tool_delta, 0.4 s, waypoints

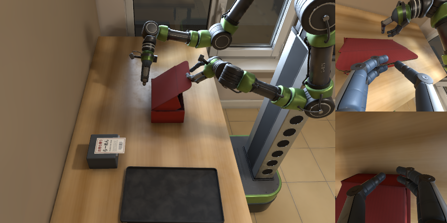R -85 833 1017, -12 96 -27, -4 27 96, 24, tips 0 -21 146, 12 20 146, -12 20 147. L 129 719 939, -66 61 44, 30 -32 90, 13, tips 0 16 145, 12 -15 146, -12 -14 147. Base. Camera 928, 2 72 70, 100 -3 0

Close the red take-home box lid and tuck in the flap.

R489412543502498500501t500501500i500500500m500500500 L500500500500500500498t500498500i500500500m500500500 B500500500
